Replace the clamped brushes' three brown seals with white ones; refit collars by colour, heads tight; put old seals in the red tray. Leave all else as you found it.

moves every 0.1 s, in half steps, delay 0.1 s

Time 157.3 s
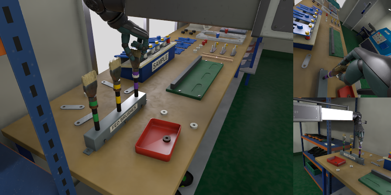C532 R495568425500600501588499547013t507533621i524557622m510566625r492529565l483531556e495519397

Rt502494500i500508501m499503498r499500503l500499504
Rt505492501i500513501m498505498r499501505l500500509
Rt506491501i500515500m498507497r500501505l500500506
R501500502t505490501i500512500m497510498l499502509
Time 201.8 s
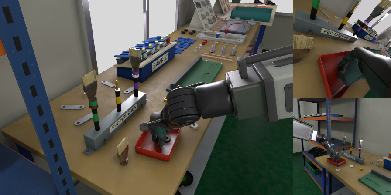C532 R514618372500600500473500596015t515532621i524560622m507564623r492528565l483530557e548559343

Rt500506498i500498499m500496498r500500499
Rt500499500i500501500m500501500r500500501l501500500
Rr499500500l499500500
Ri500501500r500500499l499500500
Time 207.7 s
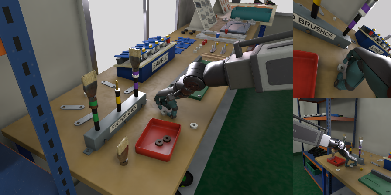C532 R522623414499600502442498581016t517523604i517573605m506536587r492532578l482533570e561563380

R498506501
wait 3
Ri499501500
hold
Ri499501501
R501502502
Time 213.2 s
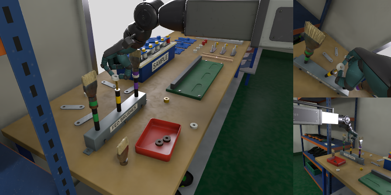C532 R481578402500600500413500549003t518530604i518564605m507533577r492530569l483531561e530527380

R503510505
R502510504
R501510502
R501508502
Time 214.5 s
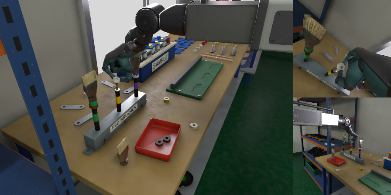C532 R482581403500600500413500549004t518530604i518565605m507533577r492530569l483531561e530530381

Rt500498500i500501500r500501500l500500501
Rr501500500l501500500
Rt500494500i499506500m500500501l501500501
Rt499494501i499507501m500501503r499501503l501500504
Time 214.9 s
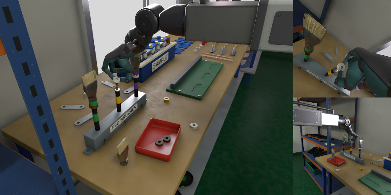C532 R482581403500600500413500549008t518527604i518567605m507533577r493530569l482530562e530530381

Rr499500503l500500505
Rm500503508r499501503
Rr500501503
Rm500502506r500501503l500501502
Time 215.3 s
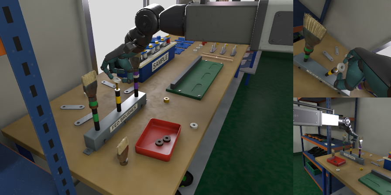C532 R482581403500600500413500549016t517523604i517573605m507535583r492531573l482530566e530530381

Rr500501503l500501502
Rl500501502
Rr499500502l500501504
Rl500501503
Rr500500501
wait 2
R495498491489500506500
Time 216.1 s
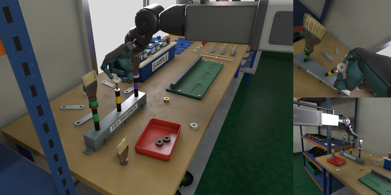C532 R482581403500600500413500549017t517522604i517573605m507536586r491532578l482532570e530530381

R492498482477500512500
R491498480472500515500
R491498480470500516500
R491498480470500516500
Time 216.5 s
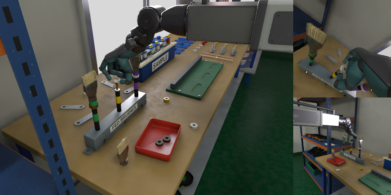C532 R480581398492599485413500549017t517522604i517573606m507536586r492532578l482532570e533531384

R492498482474500514500
R494504489482500510500
R498510496
R500516500
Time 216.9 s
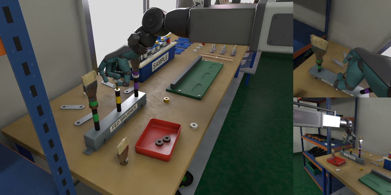C532 R478581394483594470413500549017t517522604i517573606m507536586r492532578l482532570e534533386

R501518502
R501518502
R501518502m499500501
R501520502m499501502
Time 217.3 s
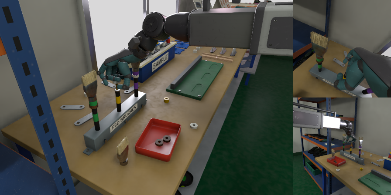C532 R478584394483594470413500549017t517522604i517573606m507536586r492532578l482532570e534535386

R499520503r500499500
R501520502m500501503
R501522502
Rm500502505r499500502
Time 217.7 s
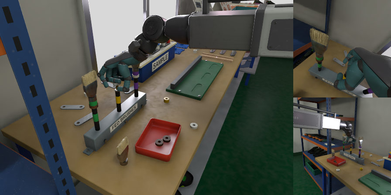C532 R478585394483594471413499549017t517522604i517573606m506536584r492531576l481532570e534537386

hold
Rr499500503
Rm499502506r500500504
R503518501m499503507
R503506501r500501505
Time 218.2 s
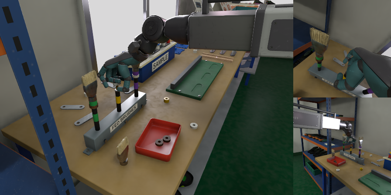C532 R478585394483595472413499549017t517522604i517573606m506535583r491531576l481532570e534537386

R501492502497500499500m499503508
R502480508507500496500m500503508
R505468513519500489500r500500501
R506464515528500485500m500499499r500500498
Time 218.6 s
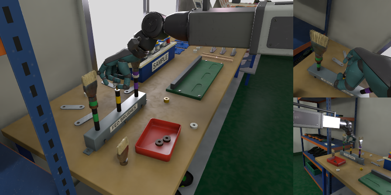C532 R479582395486596476413500549018t517522604i517573606m506538592r491532580l482532571e534534385

R506464515533500482500m500498495
R505464518535500481500
R505466518531500481500m500499498
R504480511520500487500m500500499
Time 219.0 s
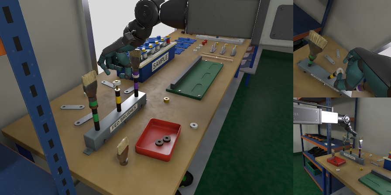C532 R480575399499600498413500549017t517522604i517573606m506536588r491532579l482532570e530525380

hold
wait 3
R499500503
Rt501498503i500504505m500502503
Rt501490511i499513512m499512519
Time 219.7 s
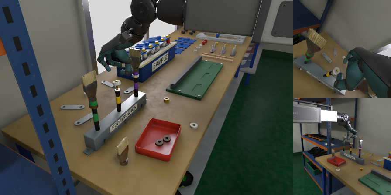C532 R481573400503600504413500549017t517522604i517573606m506536587r491532579l482532570e528523377

Rt501479516i504523513m498532532
Rt498473513i505523508m500552530
Rt498478507i505516502m501551518
Rt500488502i504507500m502538505
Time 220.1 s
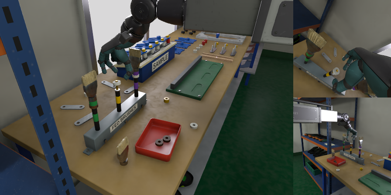C532 R481573400503600504413500549074t517499621i521598620m505577622r491532579l482532570e528523377

Rt501494500i503503499m501520499
Rt499498500m501509499
Rt499505500i498493502m498492500
Rt501518500i497484503m498480501
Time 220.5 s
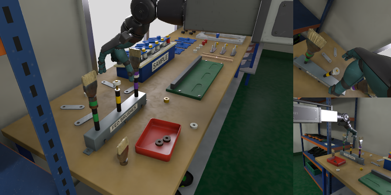C532 R481573400503600504413500549093t516490622i524603619m506605623r491532579l482532570e528523377

Rt502524503i499488503m497480501
Rt504539501i502492502m498488502
Rt504535498i502492501m499490502
Rt503524497i501492501m500489501
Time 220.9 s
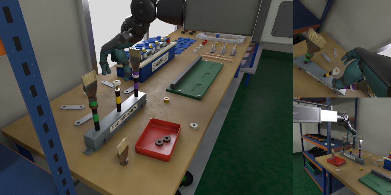C532 R481573400503600504413500549056t518515625i522589622m503584624r491532579l482532570e528523377

Rt501511497i499491501m500487500
Rt500504499i499492501m501486499
Rt500501500i499492500m501486498
Rt500499501i499488500m501487498
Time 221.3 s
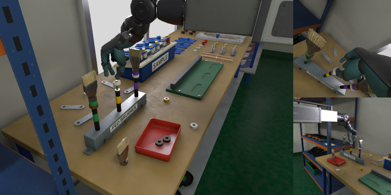C532 R481573400503600504413500549017t521540622i523578624m504567625r491532579l482532570e528523377

Ri499488499m500491498
Ri499490499
Ri499489498
R500502500i499491499
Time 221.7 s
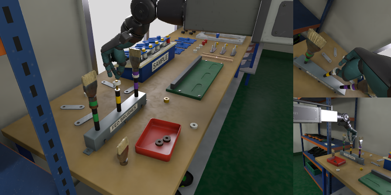C532 R481573400503600504413500549006t521539623i521564623m504556623r491532579l482532570e528523377

R501512502i500494499
R501520502
R501516502
hold
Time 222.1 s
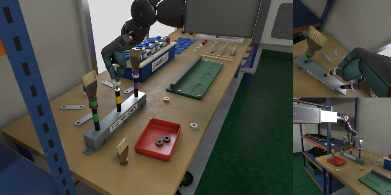C532 R481575400503600504413500549002t521539623i521557622m504556623r491532579l482532570e529525377

R499500503
hold
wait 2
R501506502
R501514502
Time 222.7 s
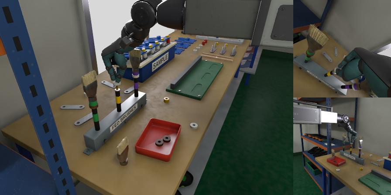C532 R481576400503600504413500549002t521539623i521557622m504556623r491532579l482532570e529525377

R499518503
R499518503t499500500
R500520500t498501499m500502501
R500520500t496501499m501503502
